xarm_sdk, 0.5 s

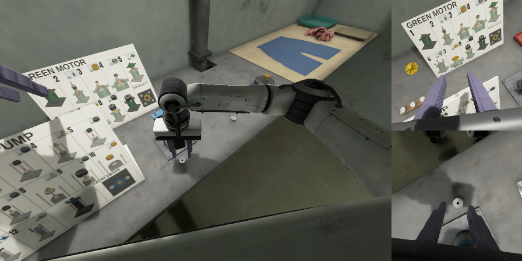R 397 -2 69, -1 0 -100, 15 99 0, 43. L 455 314 333, 56 9 -82, 15 -99 0, 43. Base. Camera 144 -12 528, 60 -10 -79, -16 -99 0
right.set_servo_cartesian([397.3, -2.2, 69.0, 179.9, -0.6, 171.6])
right.set_gripper_position(287)
left.set_servo_cartesian([455.3, 314.4, 332.5, -179.8, -34.8, 8.3])
left.set_gripper_position(287)
base.move(0.0, 0.0, 0.0)

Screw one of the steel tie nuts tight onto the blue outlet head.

right.set_servo_cartesian([397.8, 2.7, 64.8, 179.9, -0.1, 175.2])
left.set_servo_cartesian([455.3, 314.3, 332.6, -179.8, -34.9, 8.3])
